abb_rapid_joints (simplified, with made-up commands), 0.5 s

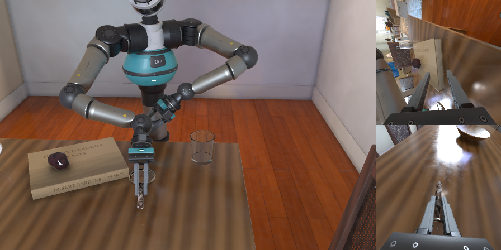R joints 53 45 -77 96 11 -70 -94, 554 -243 903, 72 -29 -63, -36 -93 2, 15. L joints 82 27 -117 122 -142 16 -57, 262 -144 947, -2 -82 -58, 1 58 -82, 43. Torso joints 295. Camera 1432 -487 1611, -80 37 -47, 42 91 0
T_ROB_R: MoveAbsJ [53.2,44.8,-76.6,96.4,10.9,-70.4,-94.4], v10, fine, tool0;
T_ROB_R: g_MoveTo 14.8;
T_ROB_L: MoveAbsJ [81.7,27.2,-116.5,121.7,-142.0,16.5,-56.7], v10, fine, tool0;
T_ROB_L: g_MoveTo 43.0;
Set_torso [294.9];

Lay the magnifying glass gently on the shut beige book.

T_ROB_R: MoveAbsJ [47.2,83.7,-80.2,122.3,16.2,-30.5,-111.9], v400, fine, tool0;
T_ROB_R: g_MoveTo 0.1;
T_ROB_L: MoveAbsJ [81.7,27.3,-116.5,121.7,-142.1,16.5,-56.7], v10, fine, tool0;
